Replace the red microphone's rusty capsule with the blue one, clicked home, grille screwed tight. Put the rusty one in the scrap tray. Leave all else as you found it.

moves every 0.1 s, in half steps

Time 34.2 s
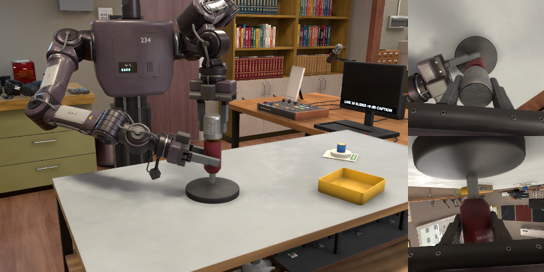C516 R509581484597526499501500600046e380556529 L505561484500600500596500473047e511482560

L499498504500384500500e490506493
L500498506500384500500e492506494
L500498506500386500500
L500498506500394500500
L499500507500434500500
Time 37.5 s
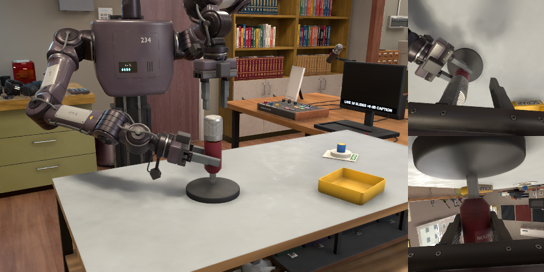C516 R510581485597526499501500600046e380556529 L507550500500600500582500557048e522470572

L491462431e394502444
L489482438e404524446
L492516463e449534460
L499542487e493532479
L504566501e521538485
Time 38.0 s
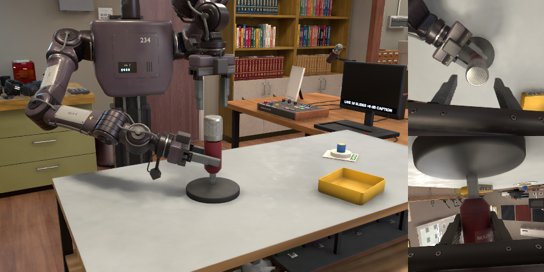C516 R510581485597526499501500600046e380556529 L505547484500600500582500557064e506473562

L501578504
L500566506
L499546504
L499522504
hold
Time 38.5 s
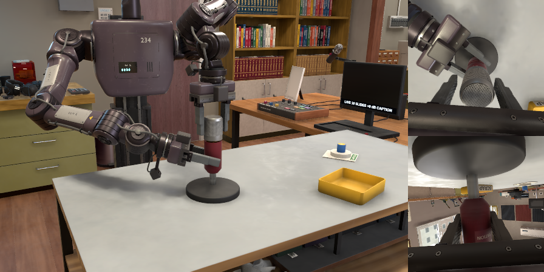C516 R510581485597526499501500600046e380556529 L505563484500600500582500557064e511481560

hold
L500498503500500500477
hold
L500500506
hold
